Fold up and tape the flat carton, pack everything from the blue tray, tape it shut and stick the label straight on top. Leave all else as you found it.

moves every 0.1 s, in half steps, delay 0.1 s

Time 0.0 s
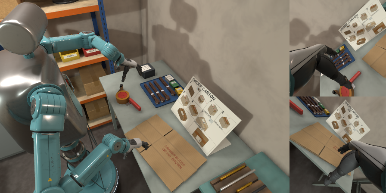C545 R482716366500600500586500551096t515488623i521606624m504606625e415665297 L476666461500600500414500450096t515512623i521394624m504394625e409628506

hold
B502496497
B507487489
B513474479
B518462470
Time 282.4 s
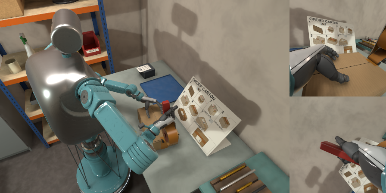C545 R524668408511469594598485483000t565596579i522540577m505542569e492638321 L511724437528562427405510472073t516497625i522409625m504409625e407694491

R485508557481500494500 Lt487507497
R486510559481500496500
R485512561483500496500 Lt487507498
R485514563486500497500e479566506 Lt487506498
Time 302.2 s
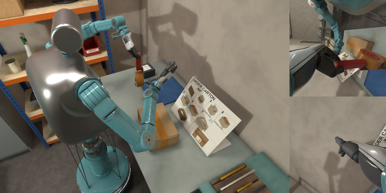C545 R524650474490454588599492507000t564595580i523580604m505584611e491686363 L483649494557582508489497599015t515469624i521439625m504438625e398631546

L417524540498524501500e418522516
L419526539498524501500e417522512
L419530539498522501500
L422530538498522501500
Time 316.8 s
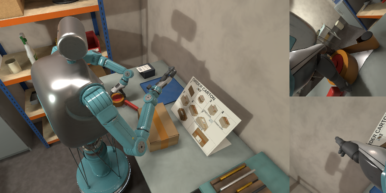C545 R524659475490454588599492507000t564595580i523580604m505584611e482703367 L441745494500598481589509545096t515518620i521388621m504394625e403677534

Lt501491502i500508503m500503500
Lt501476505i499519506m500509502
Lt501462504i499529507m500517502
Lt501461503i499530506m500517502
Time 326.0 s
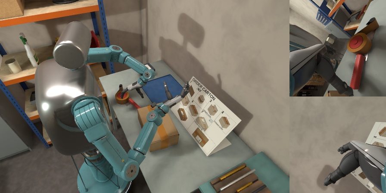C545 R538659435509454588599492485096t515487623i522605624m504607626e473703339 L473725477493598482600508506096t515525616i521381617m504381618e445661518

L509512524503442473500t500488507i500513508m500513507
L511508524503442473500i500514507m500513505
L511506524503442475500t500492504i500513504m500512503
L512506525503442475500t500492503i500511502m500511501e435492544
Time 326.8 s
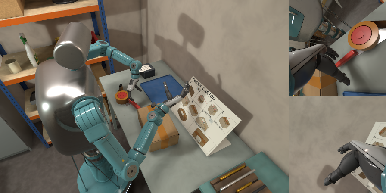C545 R538659435509454588599492485096t515487623i522605624m504607626e473703339 L479729489538592502558474578076t515501626i521410626m505410625e420660536

L511506530497442475500t500494499i500511500m500512500
L512504532495442474500t499491500i500511500m500512500
L511502534492442473500t499488500i500512500m500512500
L510502539490444474500t500489500i500507500m500505500
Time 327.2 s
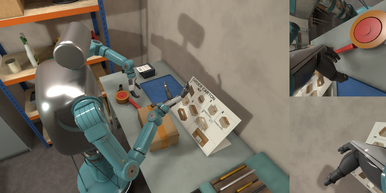C545 R538659435509454588599492485096t515487623i522605624m504607626e473703339 L482729496550585519515470594052t515491625i521424626m505425625e407661540

L512500543486444475500t500490500i500506500m500505500
L511498547484444474500t500489500m500504500
L509496552480444475500t500498499i500504499m500502499
L507496557476446477500t501485497i499511497m500507498
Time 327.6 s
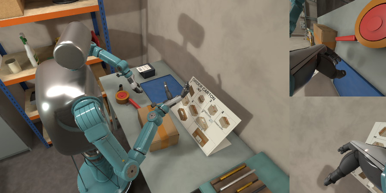C545 R538659435509454588599492485096t515487623i522605624m504607626e473703339 L485729506554578533471481594031t515478625i521432626m505432625e395662542

L505494564474446478500t500496500i500501500m500501500
L503490570473446478500t501492499i500503500m500502500
L501486575471448479500t501484496i500508498m500504499
L499484577468450478500t500502501i500496501m500498501
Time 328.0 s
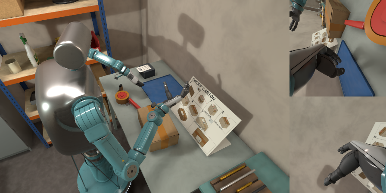C545 R538659435509454588599492485096t515487623i522605624m504607626e473703339 L486727520552576538436505577019t516470623i521437625m505435625e384664541

L498484580466450477500
L496484581463452476500
L490484585463454476500
L482482588464454473500
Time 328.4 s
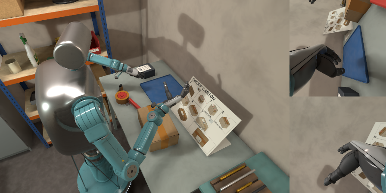C545 R538659435509454588599492485096t515487623i522605624m504607626e473703339 L485724536552578536417534545024t515472624i521433626m505433626e374669536

L476482588465454470500
L471480588465456469500
L468478585465458464500
L467478581466460462500
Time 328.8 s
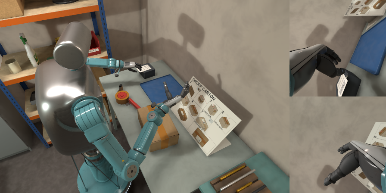C545 R538659435509454588599492485096t515487623i522605624m504607626e473703339 L480719554557575533419559507025t515473625i521432626m505433626e365679528

L463484572471464464500
L463486559476470466500
L473492540484478476500
L485496523491486486500
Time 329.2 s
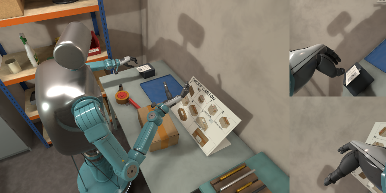C545 R538659435509454588599492485096t515487623i522605624m504607626e473703339 L472715568567566533438575476025t515473625i521432626m505433626e362690517

hold
L501500502499498498500
hold
L500500500
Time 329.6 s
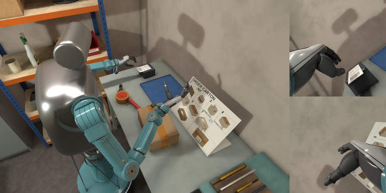C545 R538659435509454588599492485096t515487623i522605624m504607626e473703339 L471715570568564534442576471025t515473625i521432626m505433626e362693513

hold
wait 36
L505534502501500497500
L510568503500498496500
L511584502502498495500
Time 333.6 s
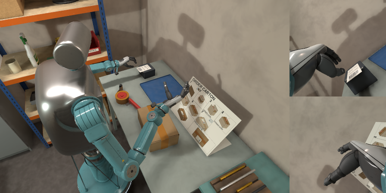C545 R538659435509454588599492485096t515487623i522605624m504607626e473703339 L472720571569564535443577471025t515473625i521432626m505433626e363693513

L514576503503498497500
L523556509
L532534516
L535514519500500500500
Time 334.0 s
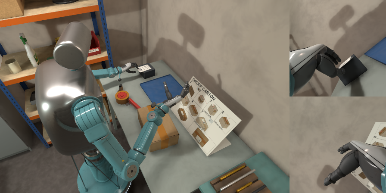C545 R538659435509454588599492485096t515487623i522605624m504607626e473703339 L476733572570561536445579472025t515473625i521432626m505433626e372699511

L532504516
L521500509
hold
hold
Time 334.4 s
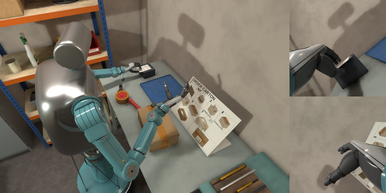C545 R538659435509454588599492485096t515487623i522605624m504607626e473703339 L481735575570561536446579472025t515473625i521432626m505433626e380699513

Lt500496500i500504500m500503500
Lt500494500i500506500m500506500
Lt500494500i500507500
Lt500495500i500507500m500506500
Lt500495500i500507500m500506500
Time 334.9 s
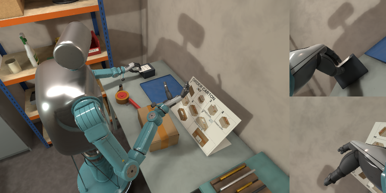C545 R538659435509454588599492485096t515487623i522605624m504607626e473703339 L481735575570561536445579472015t515468625i521438626m505438626e380699513

Lt500495500i500507500m500506500
Lt500495500i500507500m500506500
Lt500495499i500503499m500506499
Lt500492497i500507497m500503498
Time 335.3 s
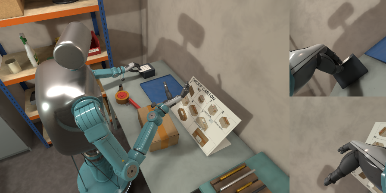C545 R538659435509454588599492485096t515487623i522605624m504607626e473703339 L481734575570561536446579472004t516464625i521445627m505444626e380699513

Lt502478490i499516492m500507495
Lt504465482i498523487m500511493
L500506500t505464480i497526485m500512494
Lt504468482i496527485m501512494
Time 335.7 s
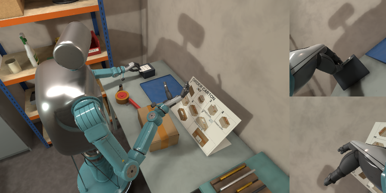C545 R538659434509454588599492485096t515487623i522605624m504607626e473703339 L481733575571560537446580472000t516459623i522447626m504446624e380699513

Lm502513493
hold
Lt504469483i497527485
hold
